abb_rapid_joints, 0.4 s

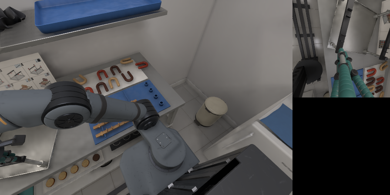R joints -8 -79 36 54 -42 91 -70, 314 519 194, 26 23 -94, 69 63 35, 2. Torso joints 703. Base. Camera 4 132 667, 51 -30 -81, -50 -87 0
MoveAbsJ [-8.1,-79.2,35.6,53.8,-42.1,91.2,-70.2], vmax, fine, tool0;
g_MoveTo 2.0;
Set_torso [702.6];
Set_base [0.0,0.0,0.0];

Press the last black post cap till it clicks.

MoveAbsJ [-5.9,-81.4,37.1,55.0,-40.9,87.8,-68.1], vmax, fine, tool0;
g_MoveTo 0.4;
